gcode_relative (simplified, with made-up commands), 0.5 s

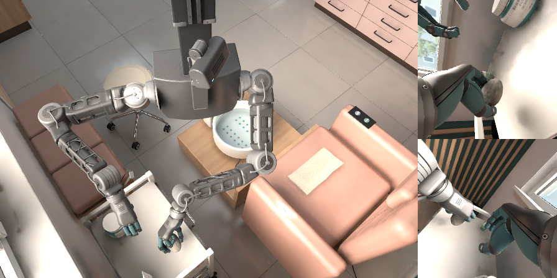R 503 -300 595, 17 6 -98, 93 32 18, 40, tips 15 19 124, 20 74 126, 4 75 125, -13 75 122. L 577 -174 489, 55 18 -82, -46 88 -12, 45, tips 15 -15 124, 24 -75 125, 6 -75 125, -10 -40 58. Base. Camera 843 -54 1796, -48 6 -87, 13 99 -1

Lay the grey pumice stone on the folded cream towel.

T1 G91 G1 X0.0 Y0.0 Z0.0 A0.0 B0.0 C0.0 S40.3
T2 G91 G1 X-14.4 Y4.3 Z80.3 A0.0 B0.0 C0.0 S30.5
T2 M100 (ring) -1.0 -1.8 -1.6
